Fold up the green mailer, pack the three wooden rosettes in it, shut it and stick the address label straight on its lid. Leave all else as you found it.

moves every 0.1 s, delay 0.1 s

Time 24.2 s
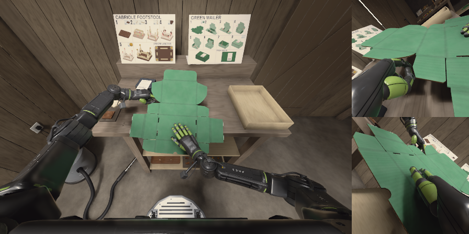C548 R507649332481584552452446570032t556604575i526644596m504657597r482649593l460623585e600607268 L461625386539591515415542468000t533422594i528390622m505460564r490463559l478462554e412581301 E500549

R501502496483500498500m501495505r500495506 L501494494500503500500i501499499
R501503496483501498500m501494506r500496505l500498501 L501494493500504500500
R501506497487501498500m501494506r500496505l500501498 L502495484500508500500
Rm501494506r500495506 L503496477499513499500i502498499
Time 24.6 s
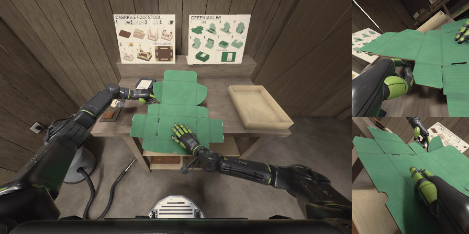C548 R507647330481591537453458578031t556604575i527643597m504656598r482648593l460622586e601603272 L462623383540591513414542472000t532422594i528392622m505460564r490463559l478462554e410581300 E500549

R501508499494500497500m500495504l500500499 L504502476494515499500i502497499
Rr500495506l499500500 L507507479491515499500
Rm501497502r501494507l500500501 L509509478493513500500
Rm501497501l500500501 L509509476498509500500i503498499
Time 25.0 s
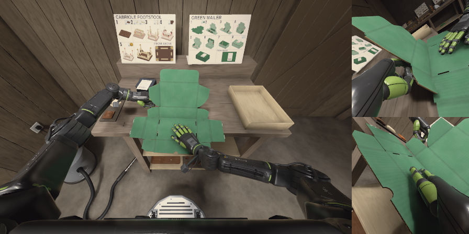C548 R507648330482592534452461579030t556604575i527643597m504655599r482645596l460623584e601602272 L463624373543590496410542486000t532422594i528391622m505460564r490463559l478462554e415580303 E500549

Ri499498503m501497502r501495506 L509509473504505501500e476513482
Rm500501498e499495507 L510509471509502501500t501500500
Ri499498502m499502498 L512512470508501500500i502499499
Ri499498502m499498503r500496504 L514516475t501502503
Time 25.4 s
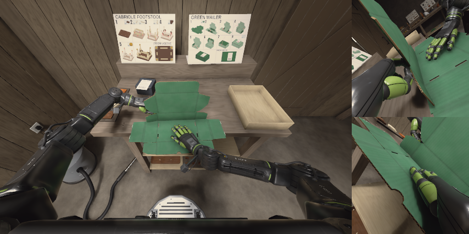C548 R507648330482593534452462579030t556604575i527644597m505653599r483644599l460623585e601602274 L467628363543590500410543495000t532420591i529389621m505460564r490463559l478462554e403586293 E500549

Rm499500502 L511514484502500501500t501504505i501500500
Rm500499503r500496504 L505505496501500501500t501504504
Rm500502499 L497495510t501503503i499502501
Ri500498503m500500501r500497503 L491488522i498502501
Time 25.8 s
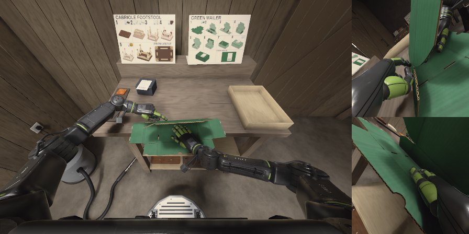C548 R507649330482593533452462579030t556604575i526643597m504654601r483644598l460623585e601602274 L470631359543591502410543496000t533422594i531389620m505460564r490463559l478462554e403588292 E500549

Rm500499502 L488491526496499500500
L487497525491498500500
Ri501499501m500499501r499497503 L485503521492496501500
Rm500498501r499498503 L481509515496492502500t500499500
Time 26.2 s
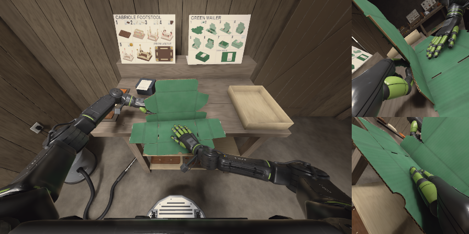C548 R507648330482593533452462579031t556604575i526644597m504655601r483644598l460623585e601602274 L465628370543590495410542490000t533424596i529390621m505460564r490463559l478462554e415582302 E500549

L476513507502489504500t499499499
Ri500498502 L472513500508488505500
L470512496508488505500t499499499
Ri500497503m500498502r500496504 L471514495504489505500t500499499e472505479
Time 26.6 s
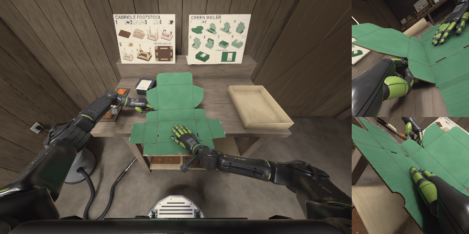C548 R507649330482593533452462579030t556604575i527644596m504654600r482645598l460623585e601602274 L454634373537593506410538478000t533423595i529390621m505460564r490463559l478462554e404586294 E500549

Rm500498503r500496504 L480511497501492504500
L492505499
Rr500498502
hold
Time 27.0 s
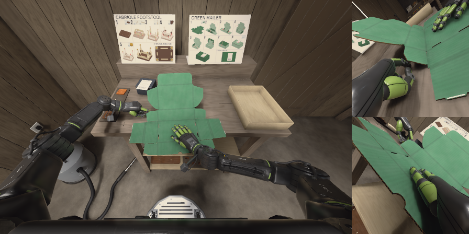C548 R507648330482593533452462579030t556604575i527643597m504654601r482644598l460623585e601601274 L446638372533594511411534470000t533422595i529390621m505460564r490463559l478462554e400586291 E500549

L501498499
Rm500498503r500498502
L500499496
Rr500498501 L498499485501496500500
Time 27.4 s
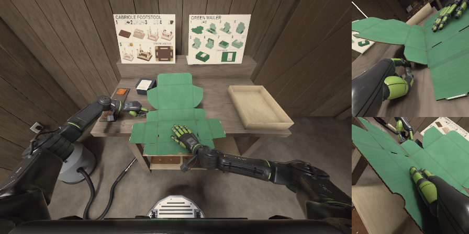C548 R507648330482593533452462579030t556604575i527643596m504654601r482644598l460623585e601601274 L447638372533594511411534470000t533422595i529390621m505460564r490463559l478462554e399586290 E500549

Rm500498502 L496497474500494500500
Ri500497503m500499502r500498502 L496491470500495501500
Rm500498502r500499501 L499486472500498502500
L504484472499500503500
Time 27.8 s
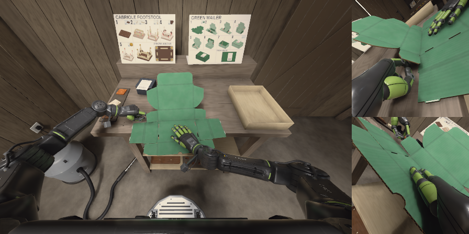C548 R508648330482593533452463579030t556604575i527643596m504655601r482644597l460623585e601601274 L445635360530594513413533464000t533422595i528391621m505460564r490463559l478462554e387585278 E500549

Ri500497504m500498502r500499502 L510485473498500504500
Ri500496505m500497504 L516487475497497505500i501499500e485483491
Ri501497505 L520489478497494505500
Rr501498502 L524491482498491504500
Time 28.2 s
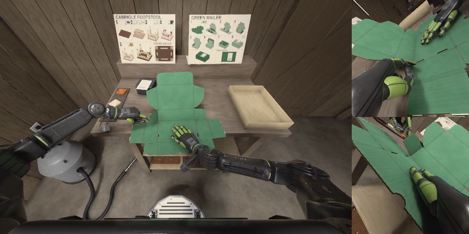C548 R507648330482593533452463579031t556604575i527644597m504654601r482645598l460623585e601601274 L451630349522597511412525459000t533422595i528390622m505460564r490463559l478462554e380578273 E500549

Ri501497504m500496504r501498502 L527492487498487503500
Rm500495505 L528494492498484502500
Ri501498503m500496504 L529496497499483501500i501498499
Rm500497503 L529499503500483500500i501498499
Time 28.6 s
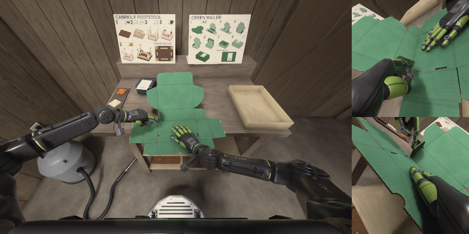C548 R507648330482593533452462579030t556604575i527643597m504654602r482644598l460623585e601601274 L462628346516598512423520440000t533422595i529391622m505460564r490463559l478462554e380576276 E500549

R502504499i500497503 L526502509500484500500
Ri500498502r500499501 L522505516501487499500
L517508518501491499500
L509506511i500499499
